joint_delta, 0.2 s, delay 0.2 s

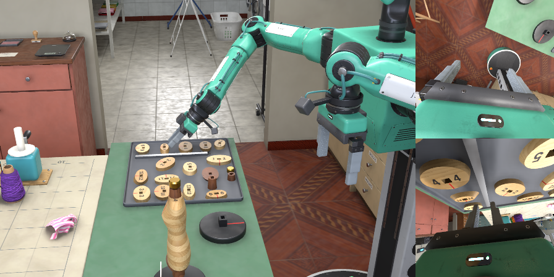R joints 89 71 -122 108 27 -42 -94, 610 -455 887, 66 -12 -74, 18 98 0, 26. L joints 149 75 -126 117 112 -103 40, 432 416 1228, 0 0 -100, 0 -100 0, 110. Torso joints 691. Base. Camera 906 1199 1714, -23 -87 -44, -97 26 -1

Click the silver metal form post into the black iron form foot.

R486499507496492503506500 B500500500
